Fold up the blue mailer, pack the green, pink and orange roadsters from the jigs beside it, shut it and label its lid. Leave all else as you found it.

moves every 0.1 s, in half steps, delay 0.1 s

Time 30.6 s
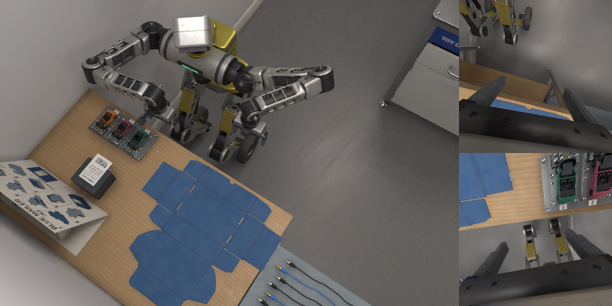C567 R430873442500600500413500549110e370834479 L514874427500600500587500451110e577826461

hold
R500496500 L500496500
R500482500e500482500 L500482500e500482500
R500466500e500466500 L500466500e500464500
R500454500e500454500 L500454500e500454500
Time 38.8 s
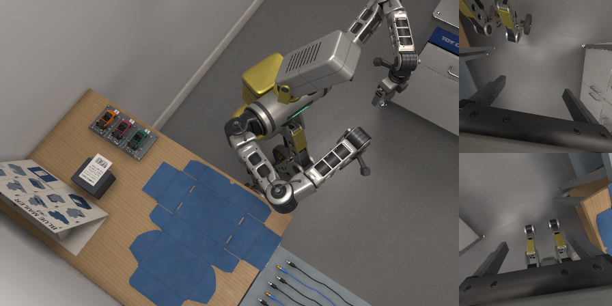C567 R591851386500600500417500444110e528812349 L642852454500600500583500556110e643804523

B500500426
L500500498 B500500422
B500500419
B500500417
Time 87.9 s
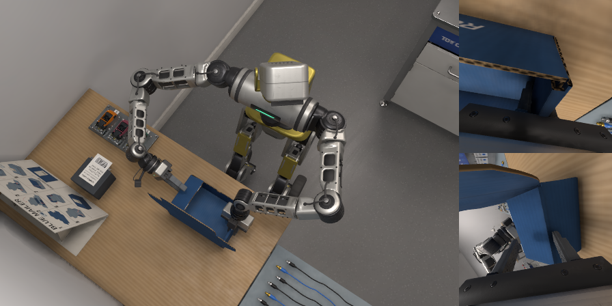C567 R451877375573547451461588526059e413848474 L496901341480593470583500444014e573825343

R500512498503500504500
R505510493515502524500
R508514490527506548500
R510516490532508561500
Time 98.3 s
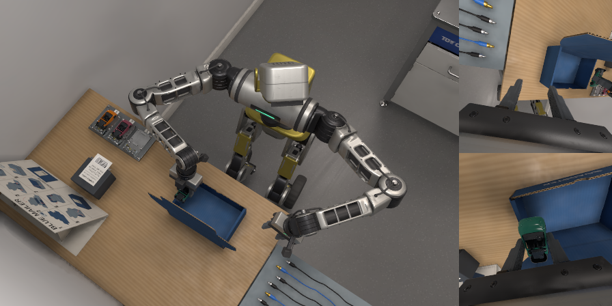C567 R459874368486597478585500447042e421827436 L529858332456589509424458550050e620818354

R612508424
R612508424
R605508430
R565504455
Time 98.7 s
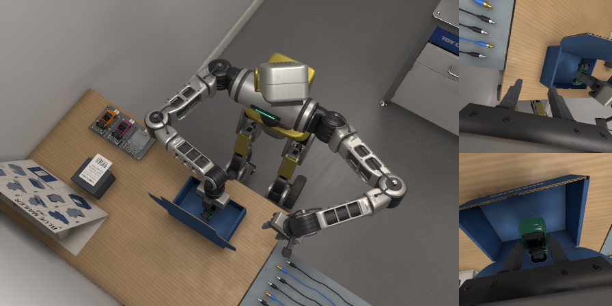C567 R480876354486597478585500447042e434827419 L529858332456589509424458550050e620818354

R521500484
hold
R498500500
R500508500
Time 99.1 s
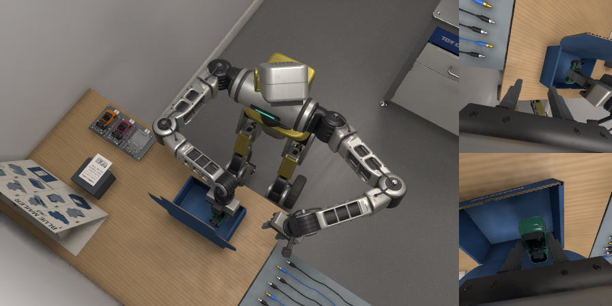C567 R486876350486597478585500447042e442827413 L529858332456589509425458550050e620818354

R500546500
R498586500
R498598500
R500584500
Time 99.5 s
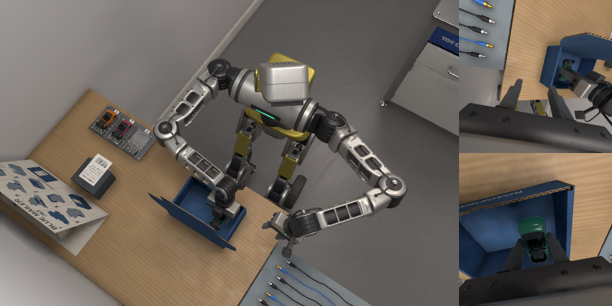C567 R486888350486597478585500447042e441832413 L529858332456589509424458550050e620818354

R500564500
R500546500
R500524500
R500508500
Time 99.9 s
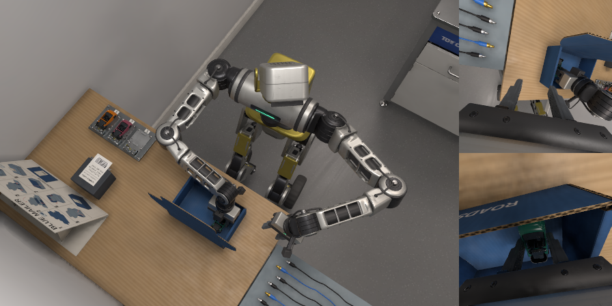C567 R485901350486597478585500447042e442840413 L529858332456589509424458550050e620818354

hold
hold
R500502500500500500514
hold
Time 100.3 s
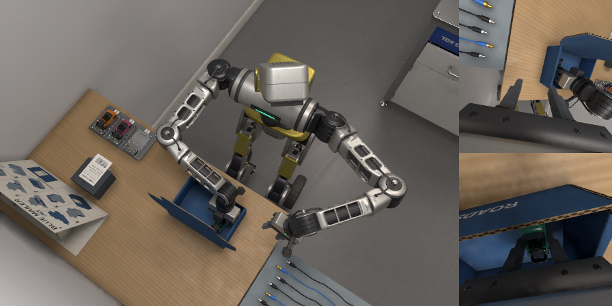C567 R486901350486597478585500447043e442840412 L529858332456589509425458550050e620818354

R500500500
hold
R500480500
R500436500
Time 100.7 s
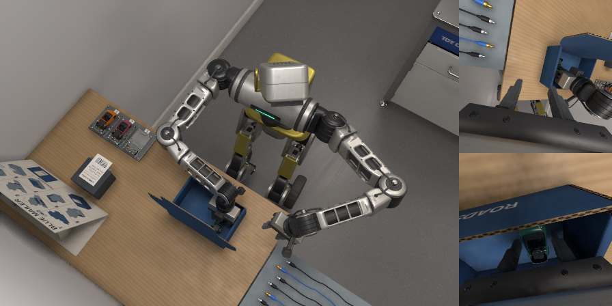C567 R486900350486597478585500447056e442840413 L529858332456589509424458550050e620818354

R498400500
R496388503
R475406519
R430444552
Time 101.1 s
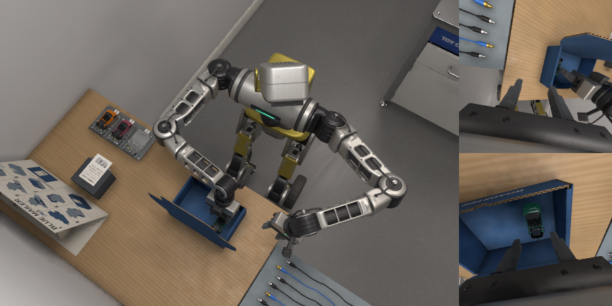C567 R485881351486596477585500447056e441831413 L529858332456589509425458550050e620818354

R393478579
R380490590e407496613
R381492591e419496623
R381492591e433502631
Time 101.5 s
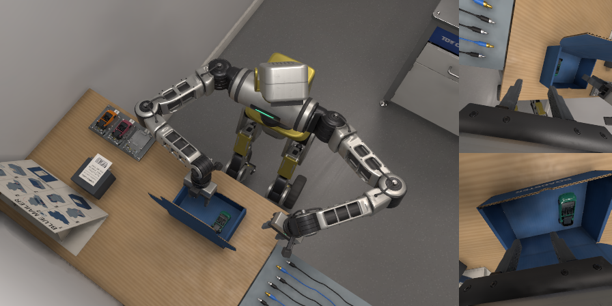C567 R460874369486596477585499447056e421827437 L529858332456589509425458550050e620817354

R381496591502500500516e448508634
R385498595e461506642
R390502600
R396506605
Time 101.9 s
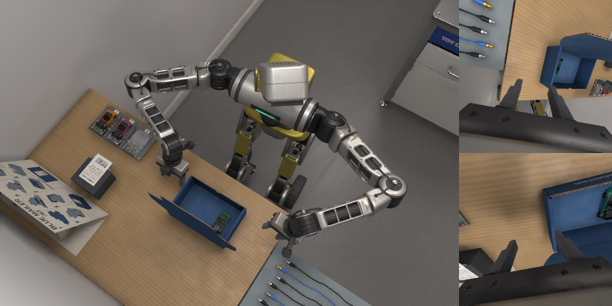C567 R438874387487596477585499447072e413829459 L529859332456589509425458550050e620818354

R400510606502502502500
R402512608502504502500
R402512608
R400510608500502500500
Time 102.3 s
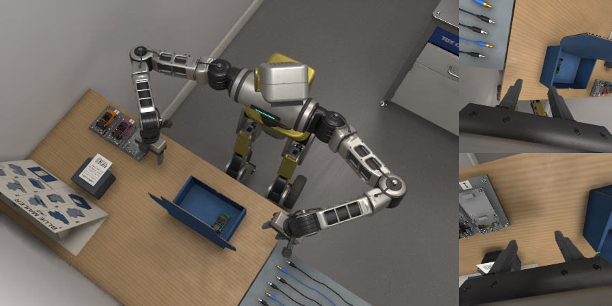C567 R417876410486597478584500446072e414832489 L529858332456589509425458550050e620818354

R400510608500502500500
R402512608
R402512608500502500500
R402510608e537504556
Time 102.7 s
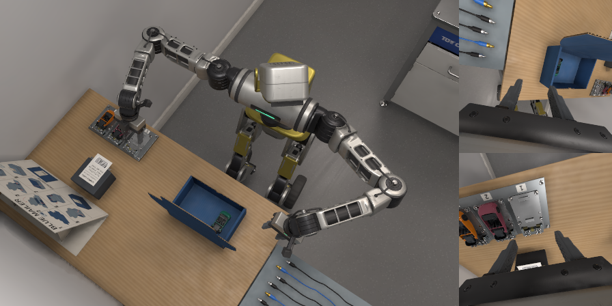C567 R393878436486597478583499445072e426833515 L529858332456589509425458550050e620818354

R417508591e525506536
R455506551
hold
hold
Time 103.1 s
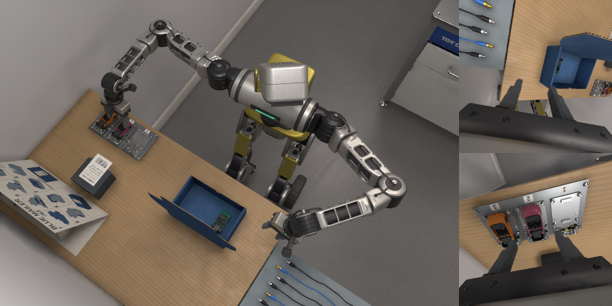C567 R382880448486597478583499445072e429833520 L529858332456589509425458550050e620818354

hold
hold
hold
R502500498
hold
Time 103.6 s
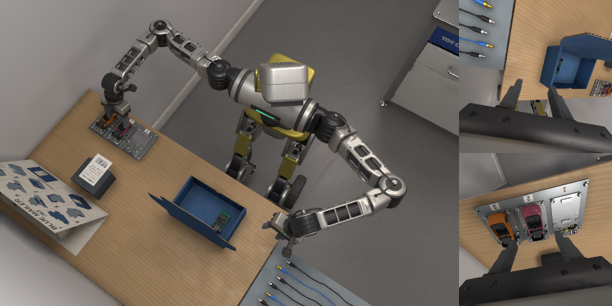C567 R382880448486597478583500445072e429833520 L529858332456589509425458550050e620818354

R500500498
hold
hold
R500534498500498500500
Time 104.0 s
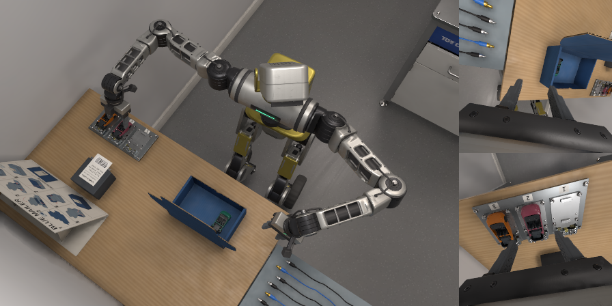C567 R382880448486597478583500445072e429833520 L529858332456589509425458550050e620818354

R501566496500494500500
R500564498500494500500 L500500500
R500542498
R500532500
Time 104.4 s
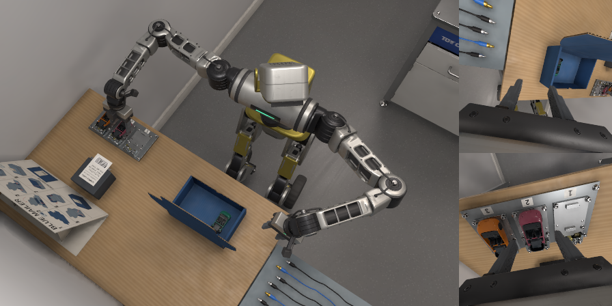C567 R382890447487597478585500447072e429833520 L529858332456589509424458550050e620818354

R500530500
R500520500
hold
hold
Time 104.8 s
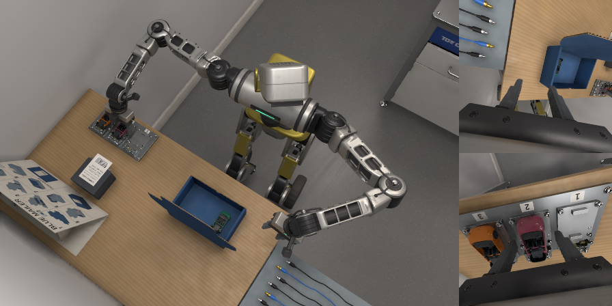C567 R382896447487597478585500447072e428833519 L529858332456589509425458550050e620818354

R500498500500500500465
hold
hold
hold
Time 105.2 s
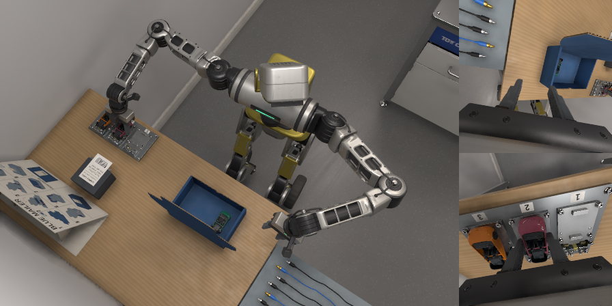C567 R382895447487597478585500447042e429833519 L530858332456589509425458550050e620818354

hold
R500500500500500500493
R500500500500500500504
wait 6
R498500502
hold
hold
hold
R502464500
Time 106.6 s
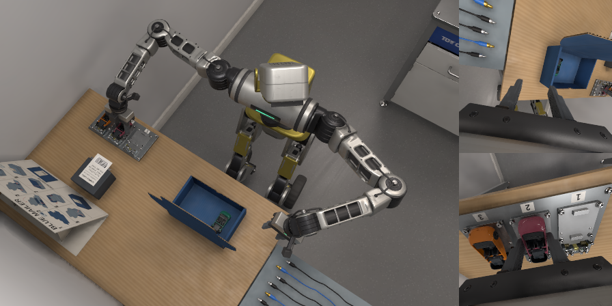C567 R382896447487597478585500447042e429833519 L530858332456589509425458550050e620818354

R509430492
R539412460
R573416423
R595444397
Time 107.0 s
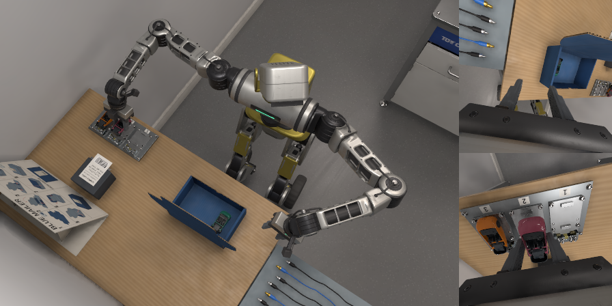C567 R388881442486596477585500447042e427832517 L530858332456589509425458550050e620818354

R602476383
R604492379
R603492377e450492387 Le500498500
R604492379
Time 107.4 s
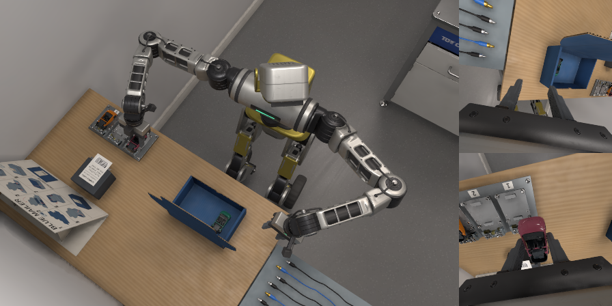C567 R406876420486597478585500447042e419833504 L529858332456589509424458550050e620818354

R602490379
R604494379
R604494381e501486341
R608498392e517484350
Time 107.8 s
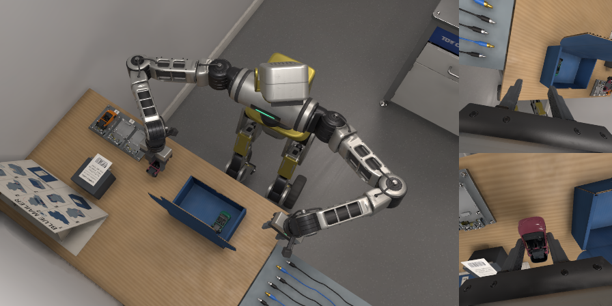C567 R428874395486597478585500447042e412830474 L529858332456589509424458550050e620818354

R612502404
R614506412
R614510416
R617510417
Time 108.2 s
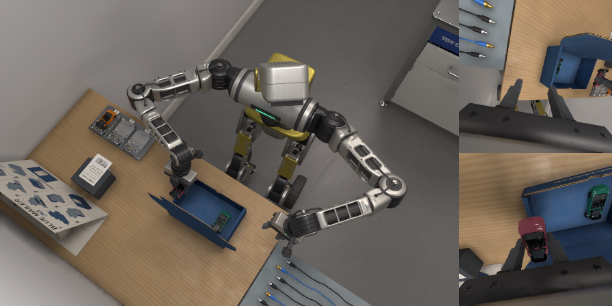C567 R452874373486597478585500447042e418828444 L530858332456589509424458550050e620818354

R610510423
R568506453
R523502483
hold
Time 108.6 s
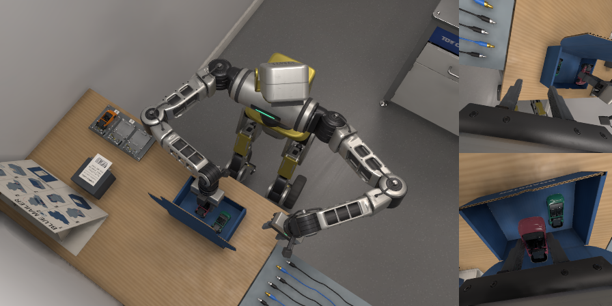C567 R473876358486597478585500447042e431828422 L530859332456589509425458550050e620818354

R496500501500500500500
R500508500
R500546500
R498586500e498536498
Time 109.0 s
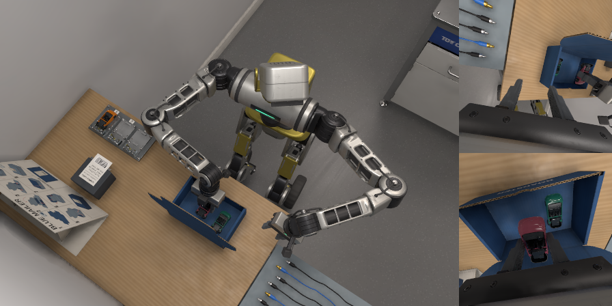C567 R473877358486597478585500447042e431829422 L530858332456589509425458550050e620818354

R498596500
R500584500
R500564500
R500546500
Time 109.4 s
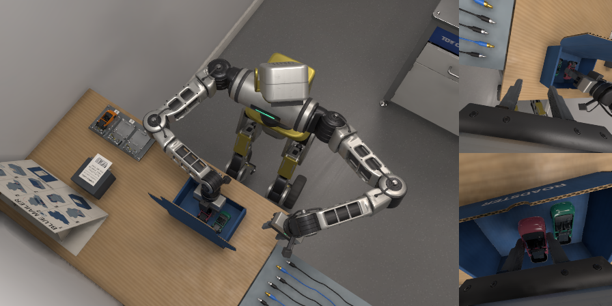C567 R473895358486597478585500447042e431837422 L530858332456589509424458550050e620818354

R500524500
hold
hold
R500502500500500500514
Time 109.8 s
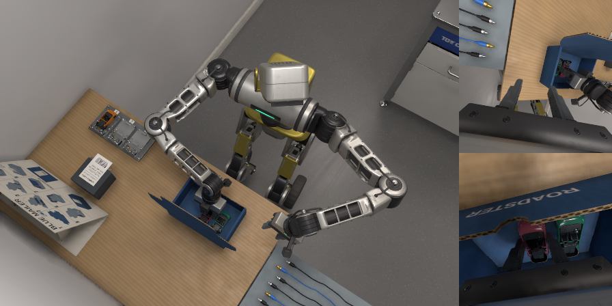C567 R473901358486597478585500447042e431840422 L530858332456589509425458550050e620818354

hold
R500500500
hold
R500496500
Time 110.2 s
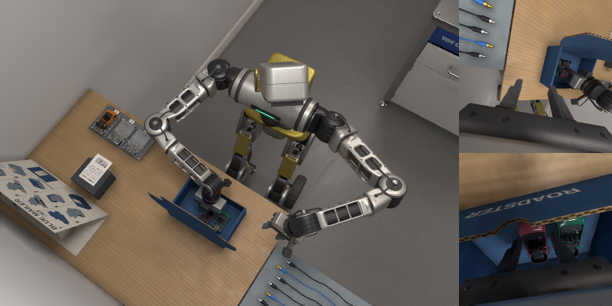C567 R473901358486597478585500447056e431840422 L530858332456589509425458550050e620818354

R500460500
R500414500
R496390503
R491392508
